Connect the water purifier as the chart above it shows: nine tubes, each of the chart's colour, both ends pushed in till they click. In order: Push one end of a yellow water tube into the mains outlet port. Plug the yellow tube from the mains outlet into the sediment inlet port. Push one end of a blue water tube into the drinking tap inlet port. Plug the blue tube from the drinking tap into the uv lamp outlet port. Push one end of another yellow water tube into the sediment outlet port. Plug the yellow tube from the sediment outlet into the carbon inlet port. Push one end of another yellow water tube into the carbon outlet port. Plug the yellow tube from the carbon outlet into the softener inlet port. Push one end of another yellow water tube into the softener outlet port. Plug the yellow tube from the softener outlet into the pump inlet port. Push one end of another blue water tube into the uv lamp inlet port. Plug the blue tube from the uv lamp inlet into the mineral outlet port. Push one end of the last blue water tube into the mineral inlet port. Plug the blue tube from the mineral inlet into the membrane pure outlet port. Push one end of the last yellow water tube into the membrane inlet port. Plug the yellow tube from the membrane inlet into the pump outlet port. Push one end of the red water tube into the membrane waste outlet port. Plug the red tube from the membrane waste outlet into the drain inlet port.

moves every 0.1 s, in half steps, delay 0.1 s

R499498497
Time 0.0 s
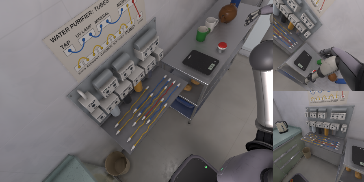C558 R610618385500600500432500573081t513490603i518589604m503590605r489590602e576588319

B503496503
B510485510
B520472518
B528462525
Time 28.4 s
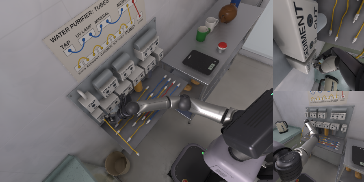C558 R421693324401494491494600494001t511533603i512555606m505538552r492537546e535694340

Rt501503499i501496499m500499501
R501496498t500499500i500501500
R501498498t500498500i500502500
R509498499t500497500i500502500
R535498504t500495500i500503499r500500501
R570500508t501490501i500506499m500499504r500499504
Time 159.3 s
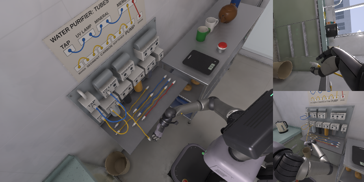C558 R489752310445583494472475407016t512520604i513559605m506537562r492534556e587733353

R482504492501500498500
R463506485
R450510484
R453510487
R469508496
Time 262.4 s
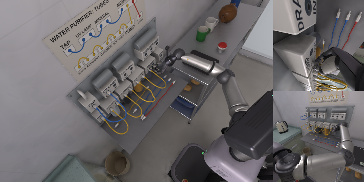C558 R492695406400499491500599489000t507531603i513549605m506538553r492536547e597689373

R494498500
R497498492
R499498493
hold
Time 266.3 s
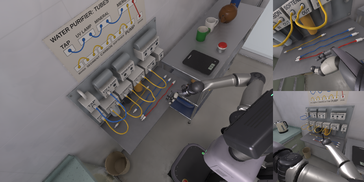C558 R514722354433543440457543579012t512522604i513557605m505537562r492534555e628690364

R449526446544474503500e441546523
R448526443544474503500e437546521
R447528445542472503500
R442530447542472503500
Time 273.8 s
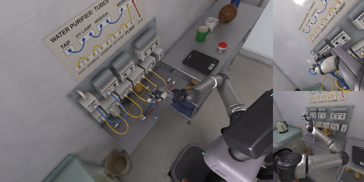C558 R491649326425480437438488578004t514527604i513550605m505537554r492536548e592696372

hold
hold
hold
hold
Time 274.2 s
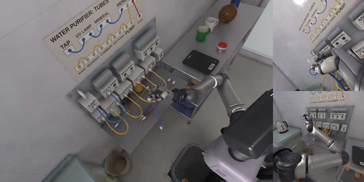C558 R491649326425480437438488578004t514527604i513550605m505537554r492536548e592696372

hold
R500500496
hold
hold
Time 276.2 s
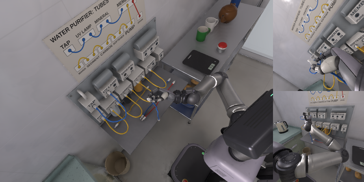C558 R491649325420475445441512580003t514528604i513550605m505537553r492536547e589691373

R501498492454508476500e480462502
R499498491454508476500e470468498
R497498492453508478500m500501499
R496500494455508479500
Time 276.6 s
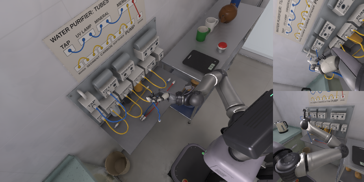C558 R491649325414473456448540576003t514528604i513550605m505537553r492536547e585685372

R491502501455506479500t501509497
R485506505455506479500e481468494
R478508512454508476500
R471512518454508476500
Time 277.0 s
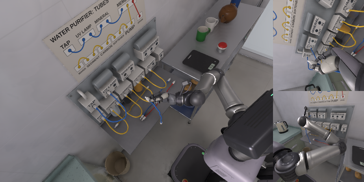C558 R489649326410473466457564564004t514528604i513550605m506538552r492536547e581681372

R467514523454508476500
R462518528453508478500
R460520529453508478500
R456520532455508479500e481488494
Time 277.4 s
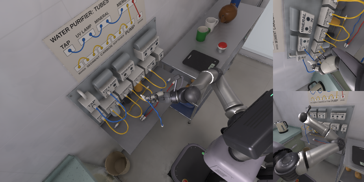C558 R484652330405478477469583546004t513528604i513550605m506538552r492536547e577680371

R450520531455508479500e477484493
R442518534455508479500e473492493
R435518536455508479500
R425520538456506480500
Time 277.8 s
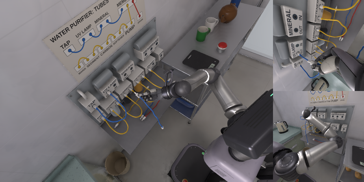C558 R475656336402485486482596523004t513528604i513550605m506538552r492536547e572679369

R420520540458506480500
R418518540464506483500
R429514535469506485500
R439510531477504488500
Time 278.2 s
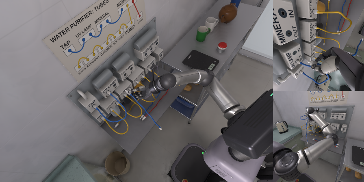C558 R462659343401494492494600501004t513528604i513550605m506538552r492536547e563678366

R453504530482504490500t502508498
R460500529487502495500
R474498520493502497500
hold
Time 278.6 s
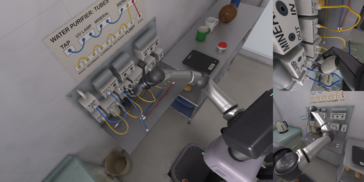C558 R454660348400498494499600491004t513528604i513550605m506538552r492536547e558677363

hold
hold
hold
hold
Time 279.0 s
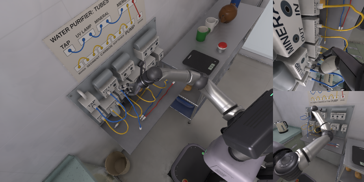C558 R453660349400498494499600490004t513528604i513550605m506538552r492536547e558677363

hold
hold
hold
hold
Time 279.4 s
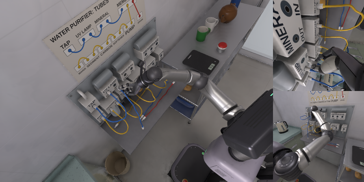C558 R453660349400498494499600490004t513528604i513550605m506538552r492536547e558677363

hold
hold
hold
hold
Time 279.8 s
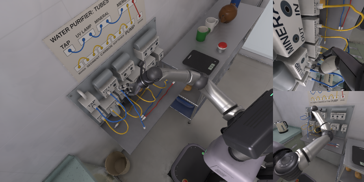C558 R453660349400498494499600490004t513528604i513550605m506538552r492536547e558677363

hold
hold
hold
hold
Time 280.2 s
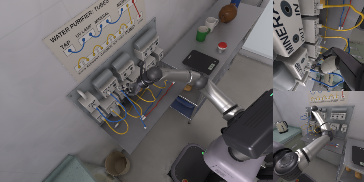C558 R453660349400498494499600490004t513528604i513550605m506538552r492536547e558677363

hold
Rt503508498
hold
hold
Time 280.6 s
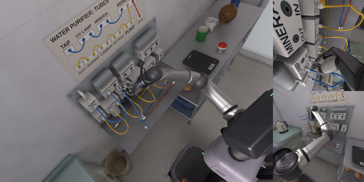C558 R453660349400498494499600490004t514528604i513550605m506538552r492536547e558677363

hold
hold
R492498503
R485496509
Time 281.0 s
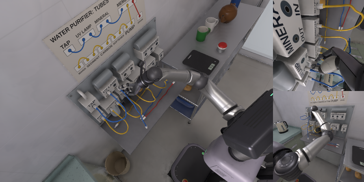C558 R453660349400498494499600490004t514528604i513550605m506538552r492536547e557677362

R481496514
R481496514498500499500
R486496512
R492494508498498499500
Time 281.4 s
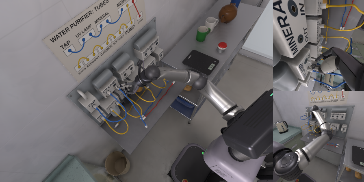C558 R450660352400499494499599490004t515528604i513550605m506538552r492536547e555676361

R496494505
R496494505497496501500t502510497i502488496
Rt501508498i501490497
Rt502510497i502489496
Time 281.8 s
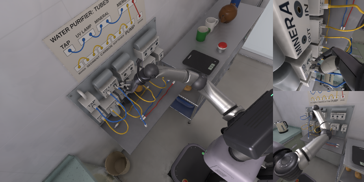C558 R450659352400499492499599489003t514528604i513550605m506538552r492536547e555676361

R497498501500500500500t501512496i502487495
Rt502514495i503484494
Rt502516494i503483493
Rt503517494i504481492
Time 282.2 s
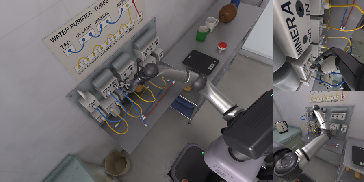C558 R449659353400499492499599488003t514529604i513550605m506538552r492536547e555675361

Rt503518493i504480491
hold
R497502501
R496502505
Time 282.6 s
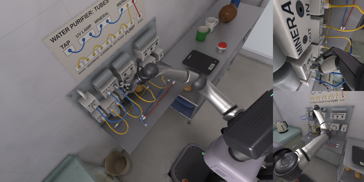C558 R449659353400499492499599488002t514529604i513550605m506538552r492536547e555675361

R493500506
R492500508
hold
hold
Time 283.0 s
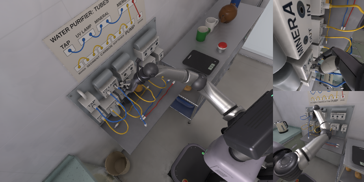C558 R449659353400499492499599488002t514529604i513550605m506538552r492536547e554675360

hold
hold
hold
R495500502t504521491i505477489
R494500504t505530484i507469481m500500501
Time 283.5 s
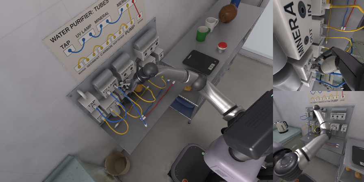C558 R449659353400498492499599488002t513529604i513550605m506538552r492536547e554675360

R491498507t505531483i507467480
R487498510t505531483
R485498511i508467479
R484498513
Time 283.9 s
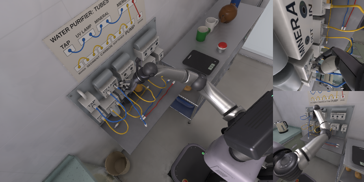C558 R448659354400499492500599488001t513531603i513550605m506538553r492536547e554675360

R483498515
R481498514
R481498514
R483498510
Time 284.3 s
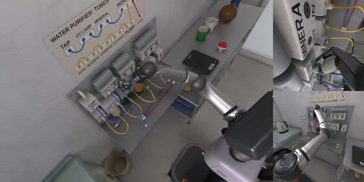C558 R447659355400499491500599488001t512531603i513551605m506538553r492536547e553675359

R485498511t505530483i508466479m500500499
R485498509
R492500503
R500502496
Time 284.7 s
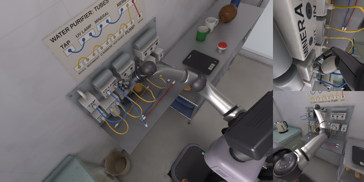C558 R447659355400499492500599488000t511532603i513551605m506538552r492536547e553674359

R503502493e507512505
R504502491
hold
Rt505528485i507469482
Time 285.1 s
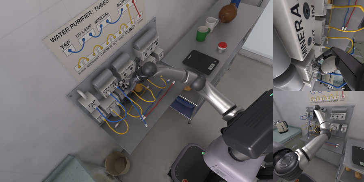C558 R448659355400498492499599488001t512531603i513550605m506538552r492536547e553676360

Rt505530484i507468482
Rt505532482i507467480
hold
R502500494
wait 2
R502498496t502517493i503482492
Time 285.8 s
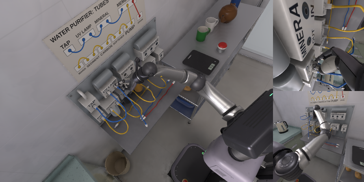C558 R448659354400498492499599488001t513530603i514550605m506538552r492536547e553676360

Rt500501500i500499500
Rt500499500i499501500
R507498499t500498500i499502500
R534498501t500497499i500503499
R567498506t500492500i500507500m500500502r500499502
